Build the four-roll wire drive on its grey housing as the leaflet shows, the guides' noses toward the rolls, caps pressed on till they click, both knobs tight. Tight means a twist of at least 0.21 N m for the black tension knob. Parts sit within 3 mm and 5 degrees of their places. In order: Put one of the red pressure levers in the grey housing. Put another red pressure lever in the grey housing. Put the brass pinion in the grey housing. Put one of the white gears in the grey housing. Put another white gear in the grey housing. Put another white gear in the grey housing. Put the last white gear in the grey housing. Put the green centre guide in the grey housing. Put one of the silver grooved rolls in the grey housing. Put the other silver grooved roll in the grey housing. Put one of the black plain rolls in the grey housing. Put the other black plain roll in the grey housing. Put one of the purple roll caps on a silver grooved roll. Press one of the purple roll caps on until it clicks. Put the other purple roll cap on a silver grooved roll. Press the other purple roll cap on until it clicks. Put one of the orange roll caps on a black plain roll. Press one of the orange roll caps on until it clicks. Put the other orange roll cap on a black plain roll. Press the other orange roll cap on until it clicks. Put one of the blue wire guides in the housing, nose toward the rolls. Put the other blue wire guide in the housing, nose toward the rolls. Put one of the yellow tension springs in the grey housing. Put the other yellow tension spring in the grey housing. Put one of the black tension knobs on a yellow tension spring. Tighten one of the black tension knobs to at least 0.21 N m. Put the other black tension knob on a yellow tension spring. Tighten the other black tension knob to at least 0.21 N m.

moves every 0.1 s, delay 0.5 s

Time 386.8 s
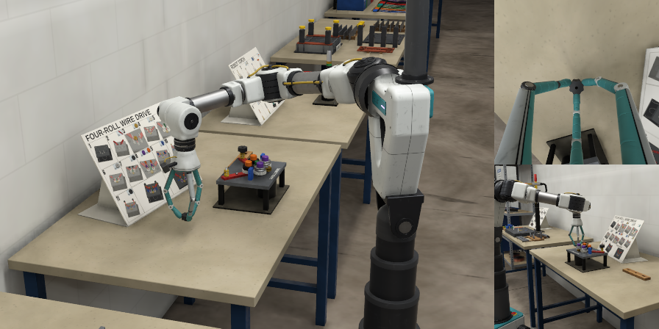C520 R455715729499600500457500590025t500481699i516510699m484509699e518636789

R529473551500465499500
R528474548500467499500
R525478543500470499500
R521482537501475500500
R517489529501482500500
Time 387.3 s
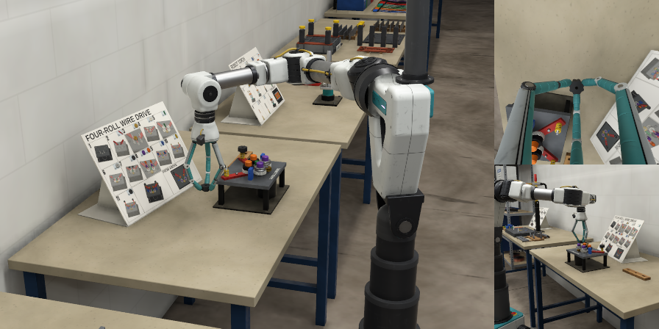C520 R468703753499600500415499553024t500482698i516510699m484509699e539626804

R512496521t500510497i487491495m514491494
R508502513t500507498i490493496m512493496
R504504505500499499500
R502504501t500508498
hold
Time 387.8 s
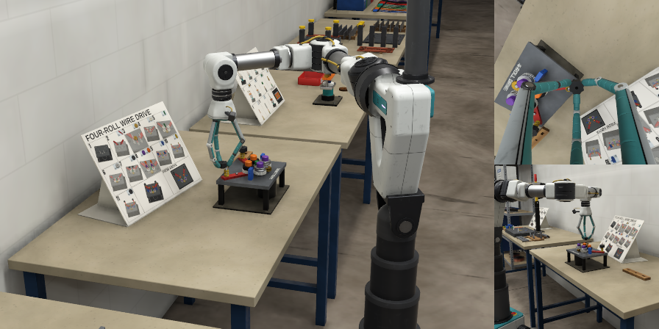C520 R479693774499600500400499509024t500482698i516510699m484509699e559618812

hold
hold
hold
hold
R500499499
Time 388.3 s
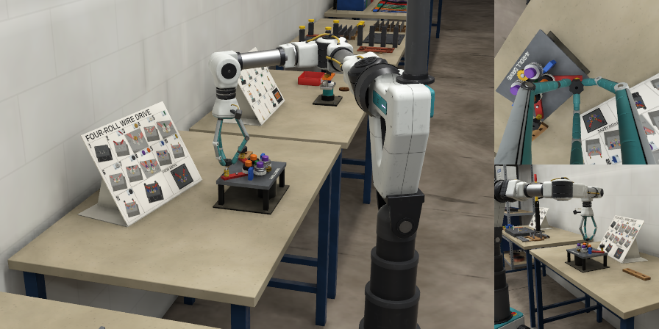C520 R481694779500600500400500503025t500481699i516509699m484509699e564617813

R499500499
R498501499
R499500499
R500500499
R501501499
R501503499
R501504499
R501504499
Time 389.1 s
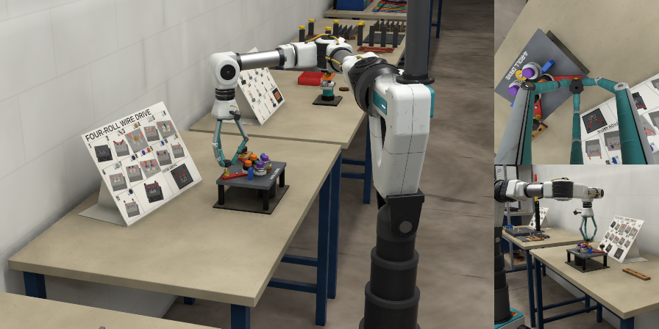C520 R481695779500600500400500503025t500481699i516509699m484509699e563617813

hold
R501500499
R501499499t500512496i486492495m515491494
Ri485492495
hold
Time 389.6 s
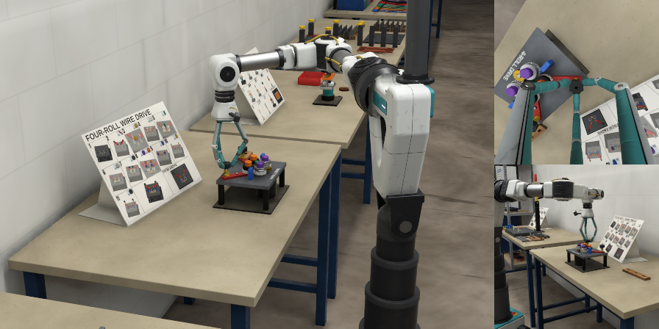C520 R481697779500600500400500503025t500480699i516509699m484509699e563617813

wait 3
R501499499500517500500t500510498i488493496m513492496
R501499499500535500500
R501499499500551500500t500510497
R501499499500560500500t500511497i486492495m514491495
R501499499500564500500t500513496i484491494m517489493
R501499499500566500500t500510497i487493496m514491495
R502499499500566500500
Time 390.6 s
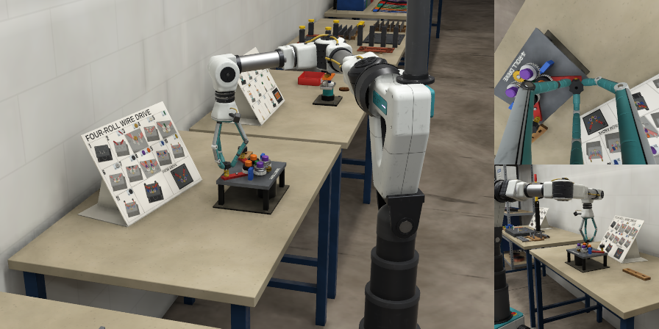C520 R481697779500600500400500508024t500481699i516509699m484509699e563617813

R502499499500567500500m513491495
R502499499500567500500i487493495
R501499499500567500500t500511497i486492495m514490495
R501499499500566500500t500513496i483491494m516489494
R501499499500566500500t500511497i486492495m514490495
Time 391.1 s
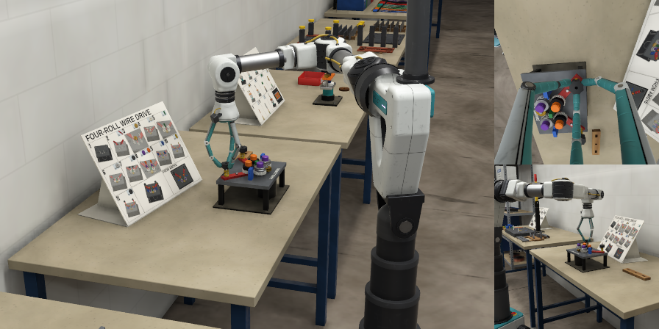C520 R481697779500600500445500583024t500481699i516509699m484509699e563617813

R502499499500567500500
R502499499500567500500t500510497i487493495m513491495
R501499499500567500500t500511497i486492495m514490495
R501499499500566500500
R501499498500566500500i487493496m513491495
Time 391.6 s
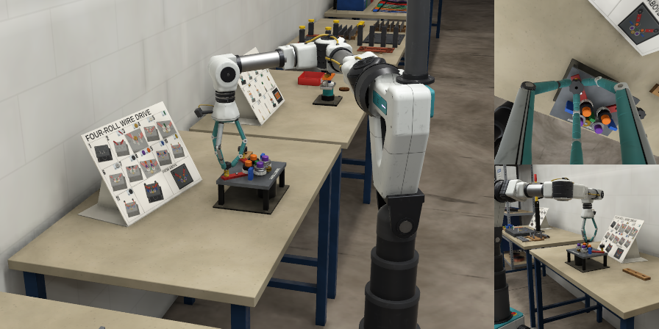C520 R481697779500600500544500590024t500481699i516509699m484509699e563617813

R501499498500567500500t500512496i485492494m516490494
R501499498500567500500t500510497i487493495m513491495
R501499499500567500500t500512496i485492494m515490494
R501499499500566500500t500514496i483491494m518489493
R501499499500566500500t500512497i485492495m516490494
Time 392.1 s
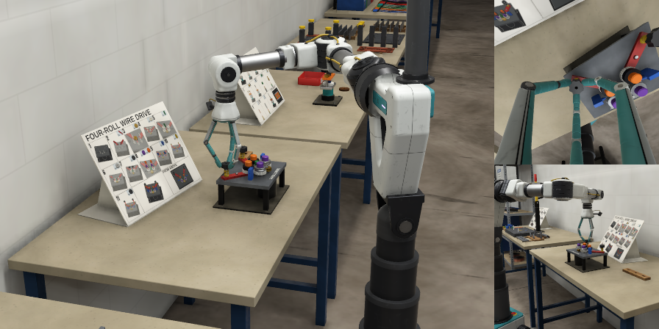C520 R481697779500600500600500508024t500481699i516509699m484509699e563617813

R501499499500567500500t500510497i487493496m513491495
R501499499500567500500t500511497i486492495m514490494
R500499499499567500500t500510497i487492496m514491495
R500499499499566500500
R501499499499566500500t500511497i486492495m514490495
